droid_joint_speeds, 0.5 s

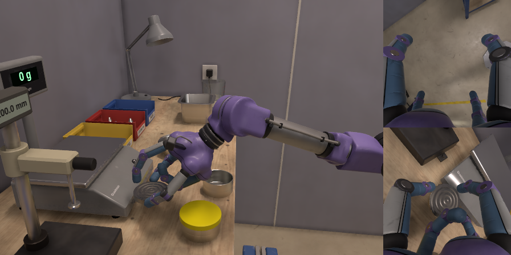R joints 38 15 71 34 -75 110, 862 -408 68, 72 -5 -69, -7 -100 0, 83, tips 0 -51 179, 45 0 179, -3 52 179, 26 0 113. L joints 11 119 130 -102 83 -65, 461 412 299, 31 11 -94, 17 -98 -6, 195, tips 0 110 179, 110 0 179, 0 -110 179, -110 0 179. Camera 830 228 474, -9 -93 -37, -99 10 -1

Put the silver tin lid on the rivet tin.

[0.00, 0.01, 0.02, 0.01, -0.03, 0.01, 0.65, 0.000, 0.000, 0.000, 0.000, 0.000, 0.000, 0.000, 0.000, 0.000, 0.000, 0.000, 0.000, 0.00, 0.00, 0.00, 0.00, 0.00, 0.00, 0.00, 0.000, 0.000, 0.000, 0.000, 0.000, 0.000, 0.000, 0.000, 0.000, 0.000, 0.000, 0.000]
